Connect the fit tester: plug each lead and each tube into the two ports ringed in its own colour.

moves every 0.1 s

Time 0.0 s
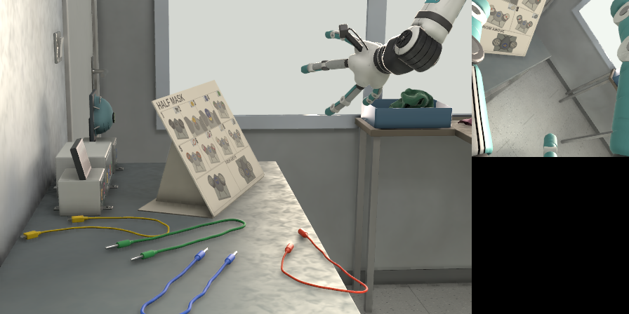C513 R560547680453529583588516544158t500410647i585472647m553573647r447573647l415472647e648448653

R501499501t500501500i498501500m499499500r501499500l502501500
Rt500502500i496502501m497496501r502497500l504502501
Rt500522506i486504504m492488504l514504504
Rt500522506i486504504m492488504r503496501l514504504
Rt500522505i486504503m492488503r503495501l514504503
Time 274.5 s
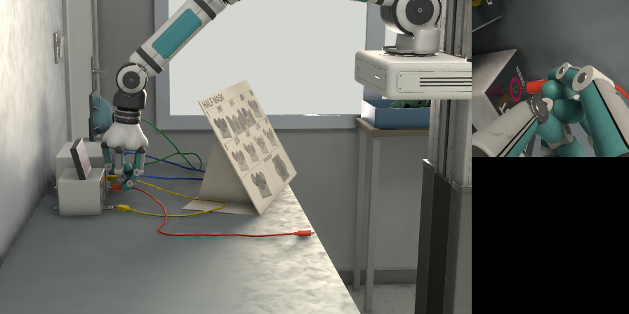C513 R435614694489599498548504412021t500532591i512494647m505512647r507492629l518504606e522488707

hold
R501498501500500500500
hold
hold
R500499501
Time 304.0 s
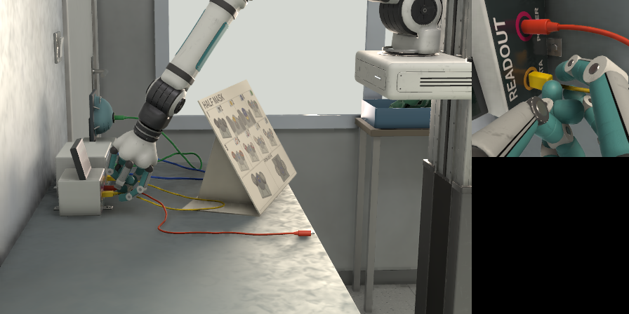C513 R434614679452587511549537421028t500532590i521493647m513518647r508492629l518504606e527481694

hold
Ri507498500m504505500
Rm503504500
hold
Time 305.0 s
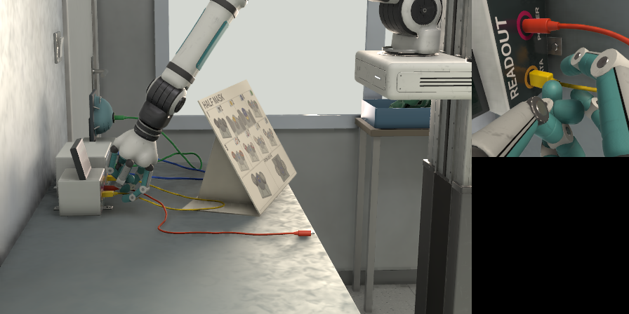C513 R435612679452587511549537421033t500532590i529491647m518525646r508492629l518504606e528480694

R511481494499503500500
R514477490499507499500
R513477483499515497500
R511481476499522496500
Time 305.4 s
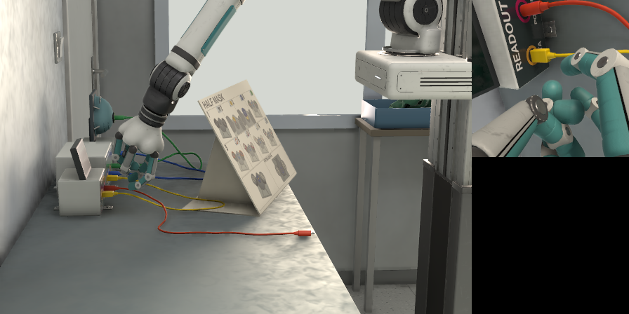C513 R440604673456588517536534413033t500531590i529491647m518525646r508492629l518504606e532474690

R510484471499526495500
R510486471498527495500
R511487472497528496500
R511487473497528496500
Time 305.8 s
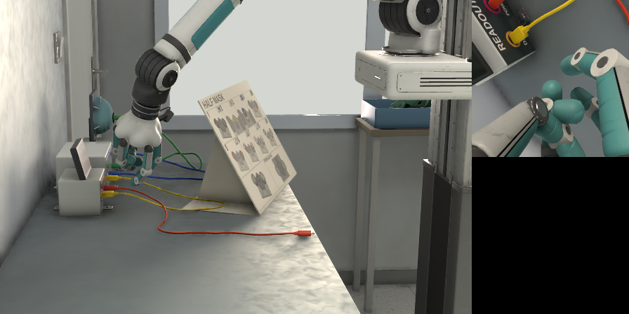C513 R444599662470591528506531405033t500532590i529491647m518525646r508492629l518504606e534477682

R513488474497528496500
R516489476496528497500
R519491478496528499500
R521492480496528499500
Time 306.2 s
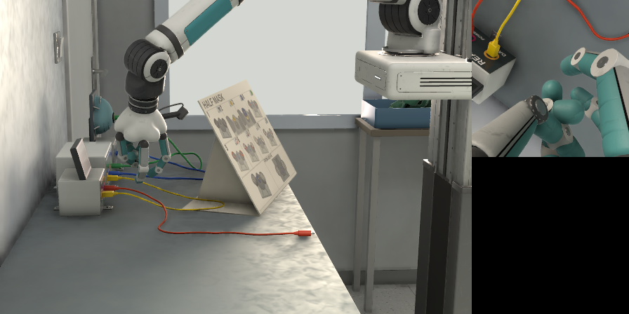C513 R452594650488594532462526411033t500532591i529491647m518525646r508492629l518504606e535483676

R525494481497528499500
R528496483497528500500
R531498485497528501500
R533499486497528501500
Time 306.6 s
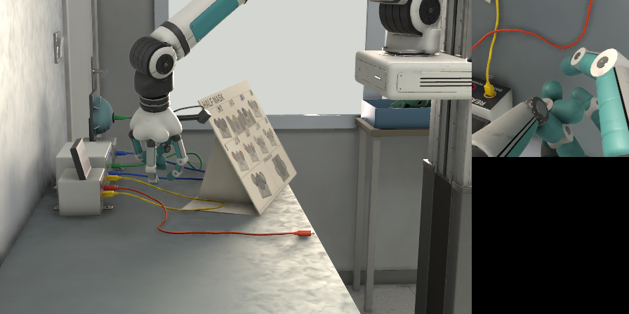C513 R463593643499595531432522430033t500531590i529491647m518525646r508492629l518504606e537482673

R535500487498528501500
R536500488498528501500
R537501488499528502500
R537501489499528502500
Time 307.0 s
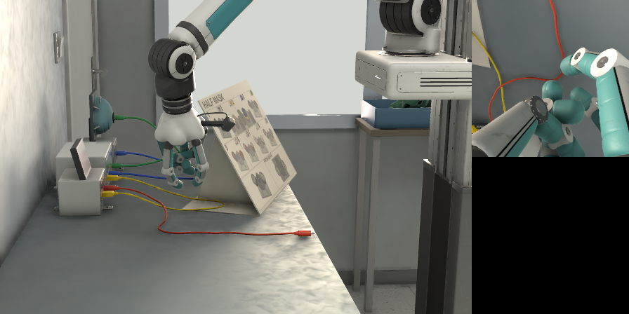C513 R480594636510596526407518468033t500532591i529491647m518525646r508492629l518504606e541477671

R538502490499528502500
R537503492499528502500
R537505495500528501500
R536507498501528501500
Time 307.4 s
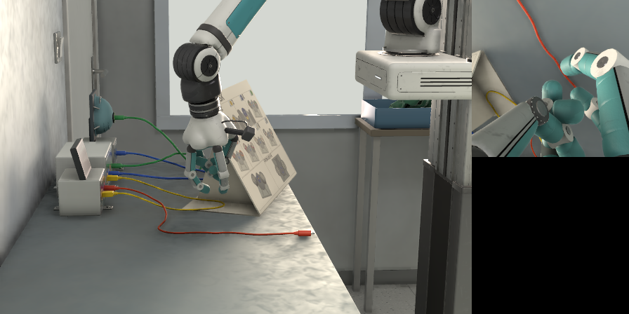C513 R496596632517596521402515508033t500531590i529491647m518525646r508492629l518504606e546471670

R536508501502529501500
R536509503502529500500
R535511505502528500500
R534513508503528500500
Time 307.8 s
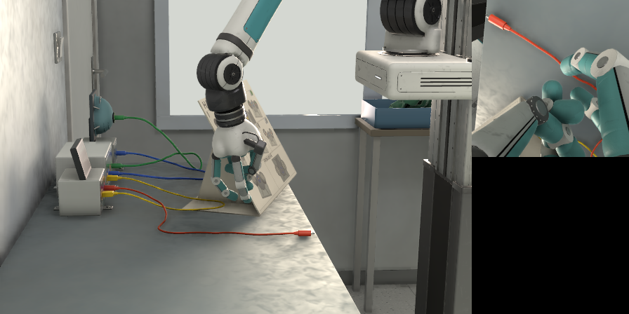C513 R511601633524596515414513549033t500532591i529491647m518525646r508492629l518504606e549467670

R534513510503528499500
R534513510503528498500
R533513510503527498500
R531513510503526498500
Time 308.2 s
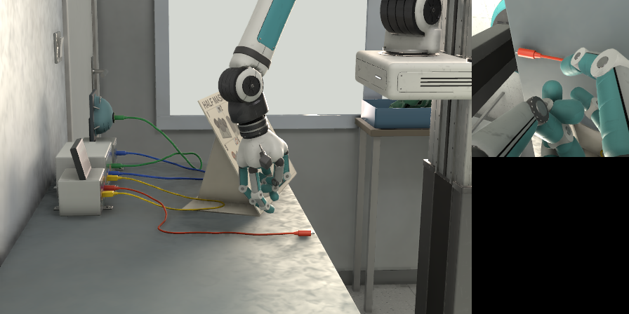C513 R526607637531595509441511580033t500531590i529491647m518525646r508492629l518504606e550464670

R526510509502522499500
R521508508501517499500
R515505505501512499500
R509503504500508499500
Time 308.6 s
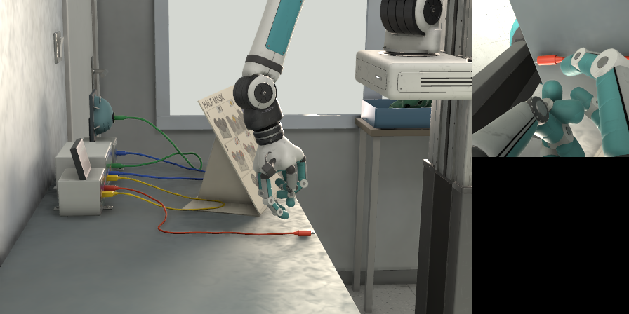C513 R534611639534594504462510592033t500532590i529491647m518525646r508492629l518504606e551463671

R505501502500504499500
hold
R501499501500500500500
hold
R501499501
R504501501
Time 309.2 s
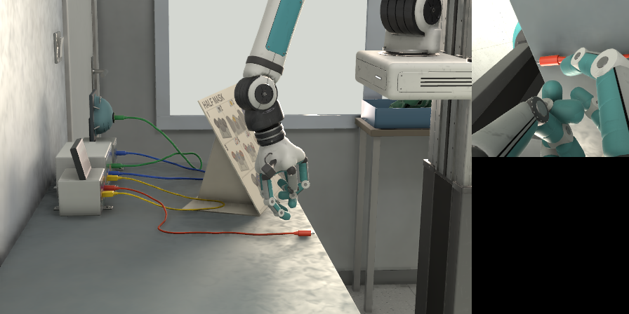C513 R534611639534594503464510593033t500531590i529491647m518525646r508492629l518504606e551463671

R507504501
R511508500500501500500
R514511500500502500500
R514512500
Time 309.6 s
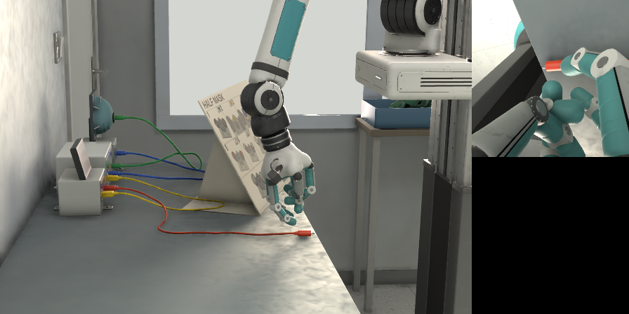C513 R538615639534594502465510593033t500532591i529491647m518525646r508492629l518504606e551465669

R512511500499501501500
R508510501
R506508502
R505507501
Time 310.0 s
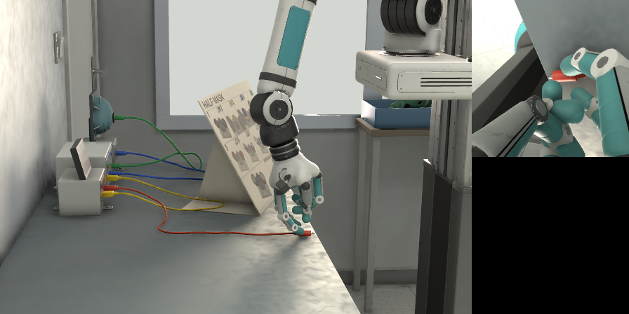C513 R542619639534594501466511593033t500531590i529491647m518525646r508492629l518504606e551467667

R504506501
hold
hold
hold
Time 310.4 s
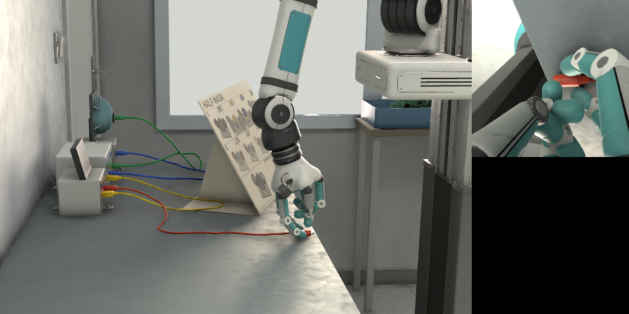C513 R542621639534594501466511593033t500532591i529491647m518525646r508492629l518504606e551468666

hold
Ri494502501m497495501
hold
Rm497495501
Ri494502501m496495501
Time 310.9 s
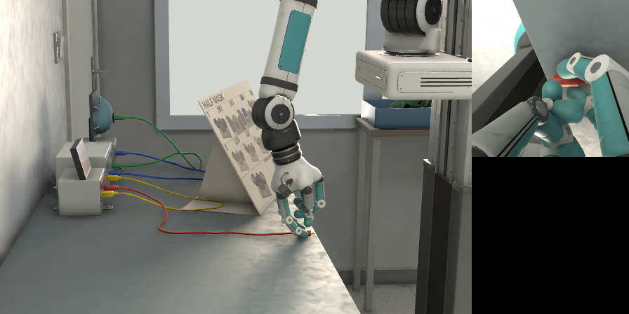C513 R542621639534594501466511593030t500531590i523492648m515520648r508492629l518504606e551468666

Ri494502501m496495501
Ri494502500m496495500
Ri494502500m497495500
Ri494503500m497495500
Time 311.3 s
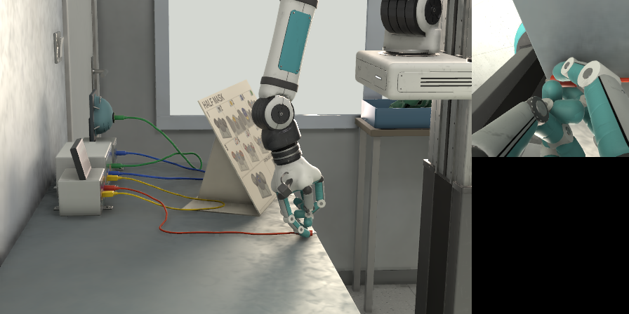C513 R542621639534594501466511593026t500532590i518493649m511517649r508492629l518504606e551468666

Ri495504500m498494500
Ri493506498m499493499
Rm499491498
hold
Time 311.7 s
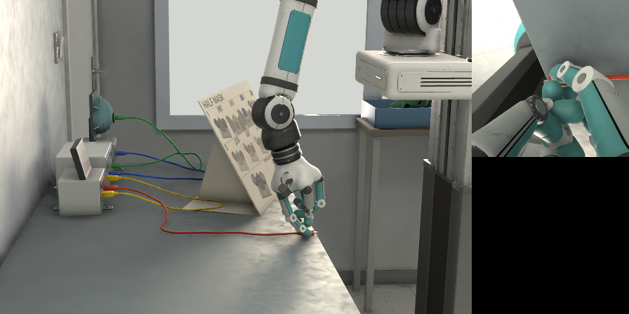C513 R542621639534594501466511593025t500532591i515493650m509516650r508492629l518504606e551468666

Ri497506498
hold
hold
R501497501
R501494501
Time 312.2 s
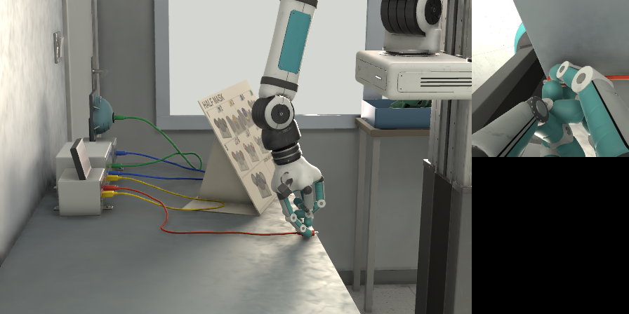C513 R542621639534594501466511593025t500532590i514493650m509515650r508492629l518504606e551468666

R500490501500498500500
R498490503500494501500
R497490504500491501500
R496491504500488502500
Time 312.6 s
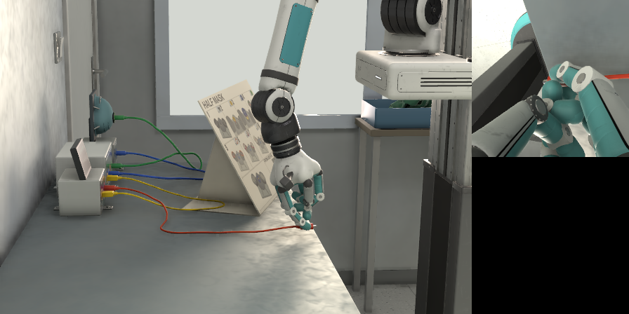C513 R542618639533594503461510591025t500532591i514493650m509515650r508492629l518504606e552465667

R495493505500486503500
R496494505499487502500
R496495504499489502500
R497496503500492501500
